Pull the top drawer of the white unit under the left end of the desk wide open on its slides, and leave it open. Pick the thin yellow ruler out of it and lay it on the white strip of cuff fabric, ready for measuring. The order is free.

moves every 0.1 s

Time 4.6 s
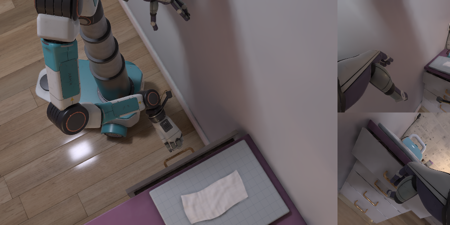C571 R511861351516596477561472426022t515529622i521566623m504566623r488567620l472569608e428775349 L506785435533577445406532488093t515510622i521397619m504395623r487394619l472398598e454786535

R503501494486508490500
R503501494487508490500
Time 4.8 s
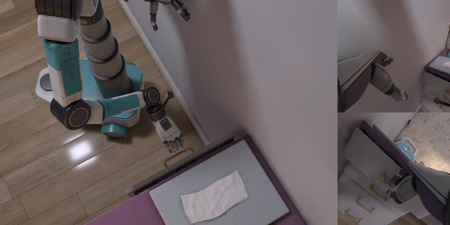C571 R512861348522590463552457426022t515529622i521566623m504566623r488567620l472569608e429779354 L506785435533577445406532488093t515510622i521397619m504395623r487394619l472398598e454786535

R503500494487508490500
R503500495489506491500
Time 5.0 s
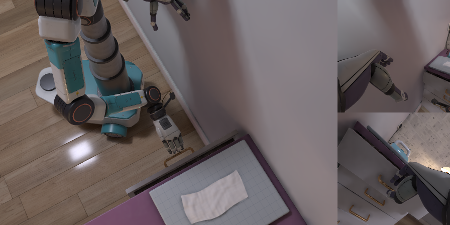C571 R513861347526585454544447428022t515529622i521566623m504566623r488567620l472569608e431782359 L506785435533577445406532488093t515510622i521397619m504395623r487394619l472398598e454786535

R502500497493504494500
R501500498496503497500
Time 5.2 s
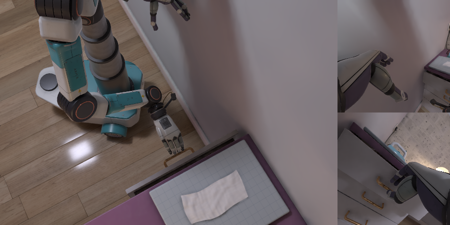C571 R514861346528582449540442429022t515529622i521566623m504566623r488567620l472569608e432784362 L506785435533577445406532488093t515510622i521397619m504395623r487394619l472398598e454786535

hold
R500499500
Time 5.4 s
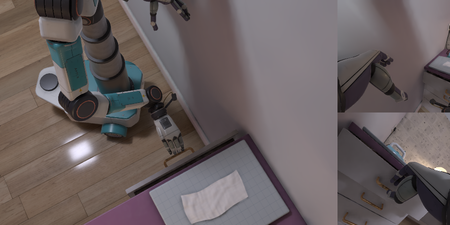C571 R514861346528581448539441429022t515529622i521566623m504566623r488567620l472569608e433784363 L506785435533577445406532488093t515510622i521397619m504395623r487394619l472398598e454786535

hold
hold
